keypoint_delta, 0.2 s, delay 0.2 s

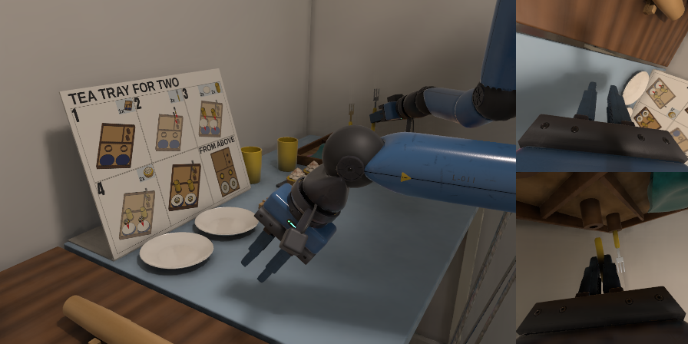R 370 303 1378, -41 39 82, -90 0 -44, 10. L 3 344 574, -51 82 26, -73 -57 38, 22. Base. Camera 411, 0 33 94, 100 0 0

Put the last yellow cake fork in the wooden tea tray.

R502504500493501497511501506 L500500499 B500500500
